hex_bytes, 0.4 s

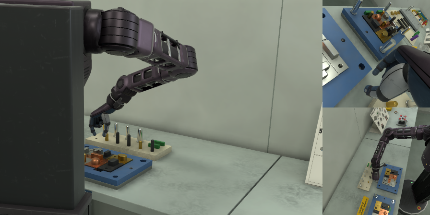R -203 473 1455, 0 100 -1, -97 0 24, 12, tips 13 22 104, 13 57 105, 6 36 62, -8 34 55, -18 33 49. Base. Camera 1371, 1 25 97, 100 -3 0

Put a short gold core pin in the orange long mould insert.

4508798CC7F080AAD6D7E800800800800800800800800800800800800800800800800800800
